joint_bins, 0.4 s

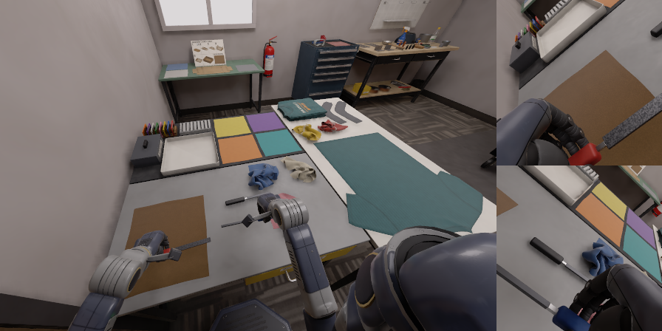R joints 47 -8 -52 123 -8 -81 1, 401 -160 893, 0 0 -100, 100 1 0, 16, tips 15 30 124, 21 61 126, 4 61 125, -12 60 121, -28 57 109. L joints -70 -29 53 124 7 -71 28, 376 200 864, 0 0 -100, -100 0 0, 16, tips 15 -30 124, 21 -61 125, 4 -61 126, -13 -60 122, -28 -57 109. Torso joints 615. Base. Head -15 45. Camera 110 -21 1479, 68 -18 -71, -26 -97 0

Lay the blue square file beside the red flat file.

128 128 128 128 128 128 128 2 128 128 128 128 128 128 128 128 128 128 128 128 128 128 128 128 128 128 128 128 128 128 1 128 128 128 128 128 128 128 128 128 128 128 128 128 128 128 128 129 143 128 128 128
